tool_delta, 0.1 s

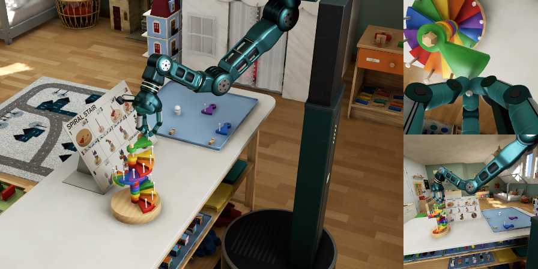R -177 1026 1689, -2 100 0, 55 1 83, 0, tips 0 -9 152, 6 3 152, -6 3 152. Base. Camera 1327, 0 52 85, 100 -1 0

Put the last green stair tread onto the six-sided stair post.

R500501513501500500500t500513493i487489491m513488490 B500500500
